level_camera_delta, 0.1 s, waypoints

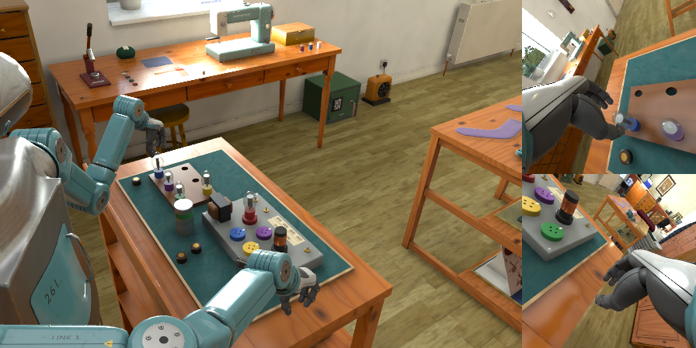R 103 811 674, 0 100 0, 76 0 65, 32, tips 15 23 125, 21 70 126, 4 70 126. L -328 776 1285, 0 100 0, -26 0 -97, 48, tips 15 -15 124, 21 -78 125, 4 -79 125. Base. Camera 915, 2 56 83, 100 -3 0

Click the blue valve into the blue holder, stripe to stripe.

R500500499500500500501t500500500i500501500m500499500 L500523499500501500502t500501500i500498500m500499500 B500500500
